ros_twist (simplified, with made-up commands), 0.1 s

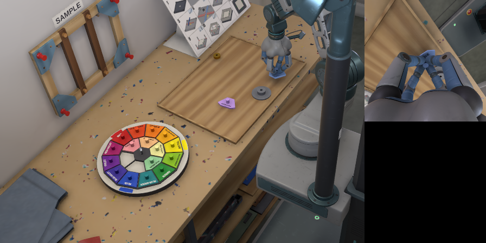R 354 -315 65, 0 0 -100, -4 100 0, 9, tips 0 -13 156, 14 0 157, 0 15 156, -14 0 156. Base. Camera -376 1017 1388, 48 -50 -72, -80 -58 -13

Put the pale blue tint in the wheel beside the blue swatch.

twist: {linear: {x: 0.046, y: 0.131, z: 0.073}, angular: {x: -0.01, y: -0.01, z: -0.41}}
gripper: {position: 0.000}
thumb: {thumb_x: 0.000, thumb_y: 0.000, thumb_z: 0.000}
index: {index_x: 0.000, index_y: 0.000, index_z: 0.000}
middle: {middle_x: 0.000, middle_y: 0.000, middle_z: 0.000}
ring: {ring_x: 0.000, ring_y: 0.000, ring_z: 0.000}
cmd_vel: {linear: {x: 0.000, y: 0.000}, angular: {z: 0.00}}
